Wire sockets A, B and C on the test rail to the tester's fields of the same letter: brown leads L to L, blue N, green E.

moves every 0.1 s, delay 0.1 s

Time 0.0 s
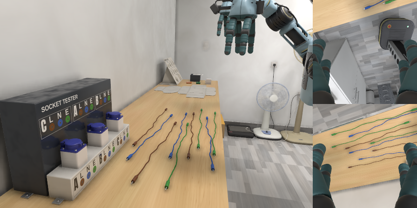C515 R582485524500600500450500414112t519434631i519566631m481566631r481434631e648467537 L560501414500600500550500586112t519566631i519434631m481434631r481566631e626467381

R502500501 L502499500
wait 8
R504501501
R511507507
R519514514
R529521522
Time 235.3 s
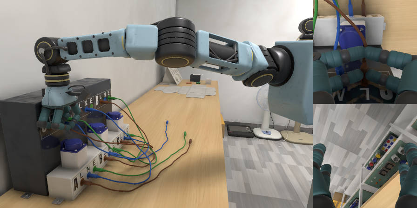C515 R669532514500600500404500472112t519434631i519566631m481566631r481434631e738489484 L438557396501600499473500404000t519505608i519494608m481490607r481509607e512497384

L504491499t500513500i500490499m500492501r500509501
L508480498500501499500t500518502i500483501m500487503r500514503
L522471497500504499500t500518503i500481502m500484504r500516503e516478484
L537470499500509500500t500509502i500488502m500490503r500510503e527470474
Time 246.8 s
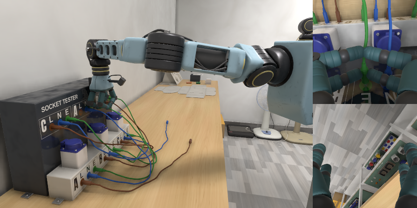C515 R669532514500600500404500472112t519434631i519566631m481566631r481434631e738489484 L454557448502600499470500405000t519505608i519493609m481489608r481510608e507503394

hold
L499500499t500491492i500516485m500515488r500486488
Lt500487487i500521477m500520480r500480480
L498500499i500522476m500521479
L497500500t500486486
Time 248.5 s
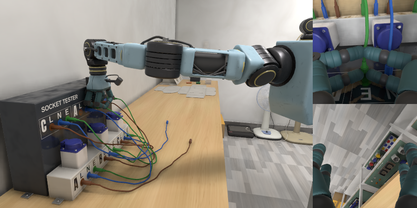C515 R670532514500600500404500472112t519434631i519566631m481566631r481434631e738489484 L451557449501600500470500405000t519505608i519493609m481491607r481509607e505507398

L504502498
L505501498
L502501499
L499501500
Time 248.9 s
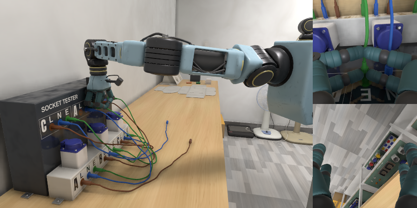C515 R669532514500600500404500472112t519434631i519566631m481566631r481434631e738489484 L451557449501600500470500405000t519505608i519493609m481491607r481509607e506505396

hold
L499502500
hold
hold
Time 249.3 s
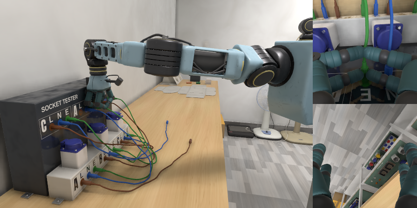C515 R669532514500600500404500472112t519434631i519566631m481566631r481434631e738489484 L451557449501600499470500405000t519505608i519493609m481491607r481509607e506506397

L500502500r500481481
L502500499t500493492i500515485m500513488r500487488
L504491499t500507499i500498496m500499498r500501498
L508480498500502499500t500517501i500485500m500487502r500512502
L521471497500506500500t500518502i500482500m500485502r500515502
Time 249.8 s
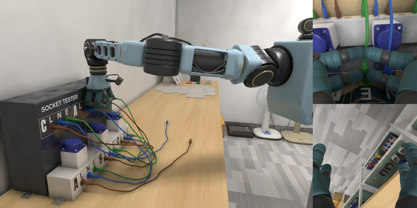C515 R669532514500600500404500472112t519434631i519566631m481566631r481434631e738489484 L451556449501600499470500405000t519508607i519493607m481491606r481510607e506505396

L535469499500511500500i500484502
L546479515500517500500t500505501i500492501m500493501r500507501
L550491535500523499500t500501500
L548502552500527498500
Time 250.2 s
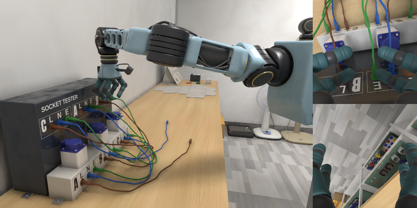C515 R669532514500600500404500472112t519434631i519566631m481566631r481434631e738489484 L463547451500600499456499410030t519523609i519477609m481477609r481523609e509498391

L544508561500530498500
L542510564500532499500
L541511563501534499500
L541515563501535500500e499545558
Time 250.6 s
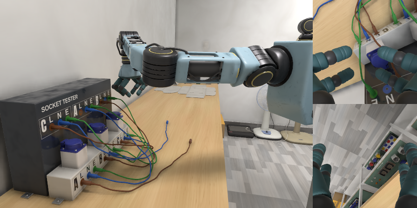C515 R669532515501600500404500472112t519434631i519566631m481566631r481434631e738489484 L478549472501600498427500432031t519523609i519476609m481477609r481523609e504512402

L541520562501535500500e503527555
L540527560501536500500e506518551
L538533557501536500500
L536538555501535500500
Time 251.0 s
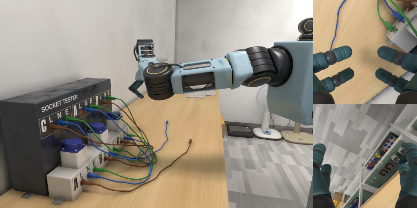C515 R669532514500600500404500472112t519434631i519566631m481566631r481434631e738489484 L492557494501600498405500469031t519523609i519476609m481477609r481523609e505524421

L535541554501534500500
L535542553501532500500
L534542552501530500500
L532539548501526500500
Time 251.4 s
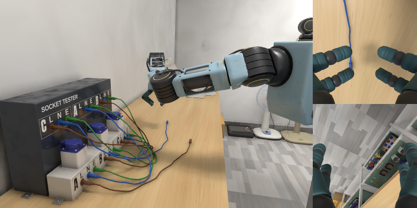C515 R669532514500600500404500472112t519434631i519566631m481566631r481434631e738489484 L504571513501600497400501510031t519523609i519476609m481477609r481523609e510531438

L529535543501521500500
L524529535501516500500
L518523527501511501500
L510514516502507501500
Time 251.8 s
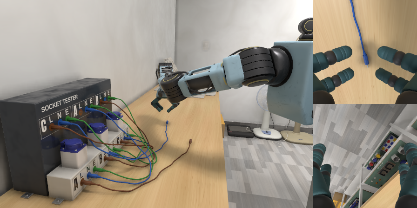C515 R669532514500600500404500472112t519434631i519566631m481566631r481434631e738489484 L514583528501600497406502534031t519523609i519476609m481477609r481523609e520535453

hold
L501502500
hold
hold
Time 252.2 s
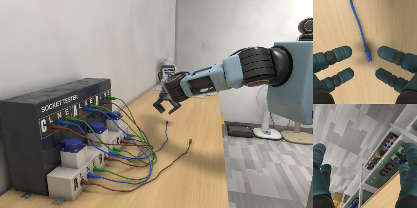C515 R669532514500600500404500472112t519434631i519566631m481566631r481434631e738489484 L515586531500600498408500538031t519523609i519476609m481477609r481523609e523535456

hold
hold
L500500499
L499500499
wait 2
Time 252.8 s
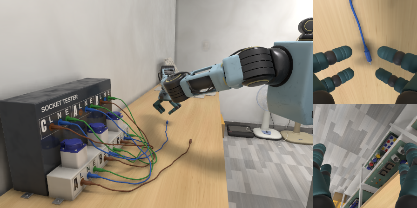C515 R669532514500600500404500472112t519434631i519566631m481566631r481434631e738489484 L515586531500600498408500538031t519523609i519476609m481477609r481523609e522535456

hold
L501509500500493500500t500495500i500505500m500505500r500495500
L502519502500487500500
L503527503500481500500t500495500i500505500
